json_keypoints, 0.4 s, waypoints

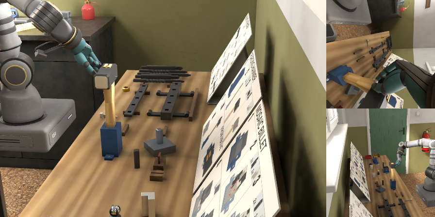R 370 -151 1020, 56 -9 -82, 0 99 -11, 4, tips 16 27 105, 15 50 106, 5 38 53. Camera 727 -1342 1396, -14 92 -36, 99 14 -2
{"arm": {"points": [302.0, -140.5, 1118.6, 369.6, -163.3, 1021.4, 369.5, -139.0, 1018.7], "thumb": [15.6, 26.7, 104.7], "index": [15.3, 49.9, 106.2], "middle": [5.3, 37.7, 52.9]}}

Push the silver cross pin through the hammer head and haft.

{"arm": {"points": [278.6, -137.1, 1113.5, 352.9, -174.6, 1024.7, 352.8, -134.4, 1017.1], "thumb": [13.2, 17.1, 104.7], "index": [13.2, 62.0, 105.1], "middle": [5.3, 35.5, 59.4]}}
